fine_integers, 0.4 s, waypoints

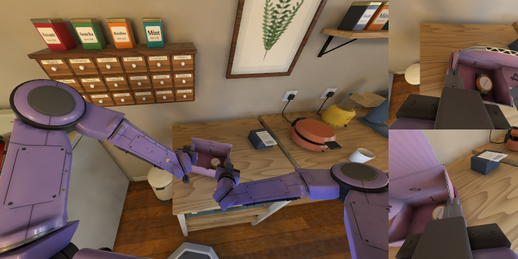R 499 -104 113, 91 -14 -39, -17 -98 -5, 2. L 521 81 136, 77 -6 -64, -6 -100 2, 2. Base. Camera 131 11 664, 72 10 -69, 13 -99 0
49933,-10429,11286,25639,-2615,16965,190,52074,8140,13596,28040,-737,13115,197,0,0,0

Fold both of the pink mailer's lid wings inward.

49718,-10514,10431,24876,-2307,17980,129,51745,8114,12918,27542,-872,14002,0,6,0,-1
